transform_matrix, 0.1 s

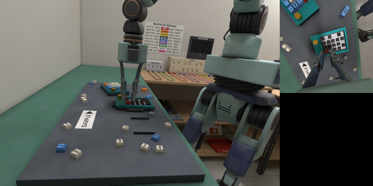R 478 -115 73, 0 0 -100, -92 40 0, 21. Camera 748 374 253, -52 -80 -29, -85 52 10
matrix: -0.397 -0.918 0.003 0.478 -0.918 0.397 0.005 -0.115 -0.005 0.000 -1.000 0.073; gripper: 0.021

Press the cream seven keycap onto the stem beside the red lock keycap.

matrix: -0.347 -0.938 0.002 0.493 -0.938 0.347 0.005 -0.109 -0.006 0.000 -1.000 0.079; gripper: 0.025
